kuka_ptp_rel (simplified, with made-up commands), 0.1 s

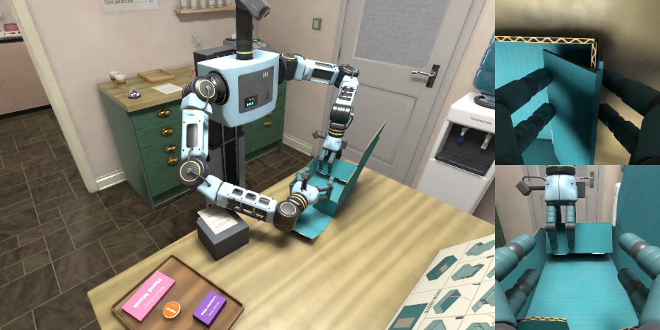R joints 31 37 -45 77 140 -73 -9, 459 -61 108, -13 99 0, 99 13 -1, 72, tips 18 -44 131, 19 44 131, -19 48 130, -19 -45 131. L joints 78 49 -95 118 78 -74 -13, 401 124 46, 2 -14 -99, -13 98 -14, 39, tips 19 26 130, 19 -29 131, -19 -29 130, -19 26 130. Torso joints 733. Base. Camera 812 -763 663, -58 60 -55, 72 70 -1

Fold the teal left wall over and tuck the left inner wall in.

R: GRIP(71.7)
R: SET_middle({middle_x 0.0, middle_y -1.0, middle_z 0.6})
L: GRIP(35.6)
